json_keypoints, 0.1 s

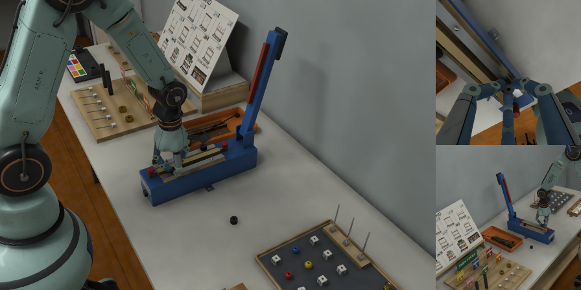R 333 37 101, 0 1 -100, -93 -37 -1, 13, tips 0 -14 145, 13 7 145, -13 7 145. Base. Camera 13 -769 863, 39 68 -62, 87 -49 0
{"arm": {"points": [332.6, 35.9, 220.5, 348.4, 42.9, 100.7, 317.9, 30.7, 100.4], "thumb": [0.0, -13.9, 145.4], "index": [13.5, 6.6, 145.3], "middle": [-12.7, 6.8, 144.9]}, "base": [0.0, 0.0, 0.000]}

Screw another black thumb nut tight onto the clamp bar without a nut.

{"arm": {"points": [331.7, 34.8, 219.8, 341.6, 38.9, 99.9, 322.7, 32.4, 99.7], "thumb": [0.0, -14.9, 145.4], "index": [14.5, 6.6, 145.3], "middle": [-13.7, 6.8, 144.9]}}
